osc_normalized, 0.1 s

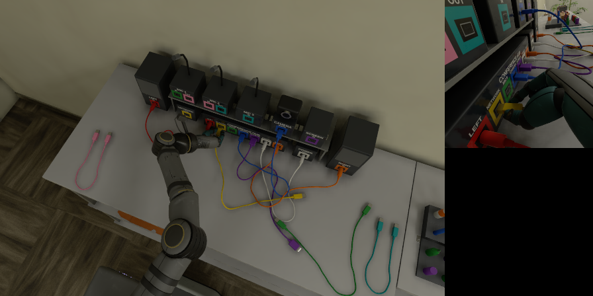R 700 20 35, 80 -4 -60, -7 -100 -2, 2, tips 14 28 104, 16 48 106, 6 38 53. Base. Camera 237 -194 1000, 39 17 -91, 37 -93 -1

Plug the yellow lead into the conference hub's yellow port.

[0.005, 0.002, 0.000, -0.011, -0.006, -0.009, 1.00, 0.000, 0.000, 0.000, 0.000, 0.000, 0.000, 0.000, 0.000, 0.000, 0.000, 0.000, 0.000]
